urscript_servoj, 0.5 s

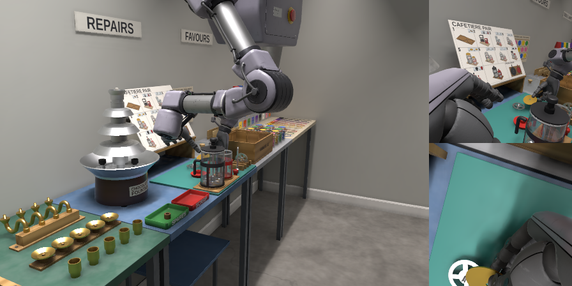R joints 11 20 59 50 -70 78, 442 -339 71, 19 88 -44, 1 -45 -89, 0, tips 15 40 124, 21 52 125, 5 52 125, -12 42 56, -28 40 51. L joints -45 5 131 68 -55 -30, 200 82 241, -6 -73 -68, -92 31 -25, 96, tips 15 10 124, 26 -103 125, 5 -104 125, -16 -104 121, -39 -101 104. Torso joints 648. Base. Camera -552 973 513, 57 -79 -23, -81 -59 1
servoj([0.1907, 0.3571, 1.0342, 0.8685, -1.2196, 1.3575]) # right
rq_move(255) # right
set_thumb([0.015, 0.040, 0.124]) # right
set_index([0.021, 0.052, 0.125]) # right
set_middle([0.005, 0.052, 0.125]) # right
set_ring([-0.012, 0.042, 0.056]) # right
set_little([-0.028, 0.040, 0.051]) # right
servoj([-0.7854, 0.0959, 2.2857, 1.1937, -0.9556, -0.5181]) # left
rq_move(0) # left
set_thumb([0.015, 0.010, 0.124]) # left
set_index([0.026, -0.103, 0.125]) # left
set_middle([0.005, -0.104, 0.125]) # left
set_ring([-0.016, -0.104, 0.121]) # left
set_little([-0.039, -0.101, 0.104]) # left
set_torso([0.648])
set_base([0.000, 0.000, 0.0000])

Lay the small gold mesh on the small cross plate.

servoj([0.1900, 0.3410, 1.0270, 0.8467, -1.1768, 1.5299]) # right
set_thumb([0.016, 0.052, 0.119]) # right
set_index([0.020, 0.046, 0.122]) # right
set_middle([0.005, 0.047, 0.122]) # right
set_little([-0.027, 0.040, 0.051]) # right
servoj([-0.7850, 0.0955, 2.2864, 1.1910, -0.9569, -0.5148]) # left
set_index([0.026, -0.104, 0.125]) # left
set_little([-0.040, -0.101, 0.104]) # left
